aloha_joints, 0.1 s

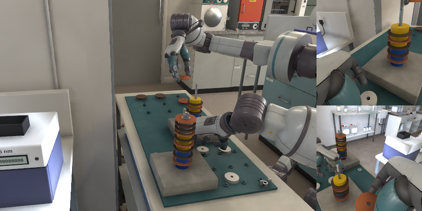R joints 29 88 28 120 103 -65 31, 609 -384 204, -7 41 -91, 99 13 -1, 32, tips 21 22 153, 22 92 155, 9 55 80. L joints 110 26 -70 91 98 -63 4, 727 -134 41, -36 -22 -90, -47 88 -3, 29, tips 24 -24 133, 25 -93 135, 8 -54 93. Torso joints 272. Camera 1363 349 506, -60 -70 -39, -77 64 3
[1.917, 0.449, -1.221, 1.590, 1.711, -1.104, 0.069, 0.24, 0.024, -0.024, 0.133, 0.025, -0.093, 0.135, 0.008, -0.054, 0.093, 0.499, 1.541, 0.484, 2.087, 1.804, -1.142, 0.538, 0.27, 0.021, 0.022, 0.153, 0.022, 0.092, 0.155, 0.009, 0.055, 0.080, 0.272]

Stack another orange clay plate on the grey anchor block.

[1.916, 0.449, -1.222, 1.593, 1.705, -1.101, 0.073, 0.24, 0.025, -0.023, 0.133, 0.025, -0.093, 0.135, 0.008, -0.054, 0.093, 0.421, 1.716, 0.479, 2.063, 1.886, -0.971, 0.565, 0.14, 0.022, 0.027, 0.153, 0.023, 0.085, 0.154, 0.009, 0.055, 0.080, 0.273]
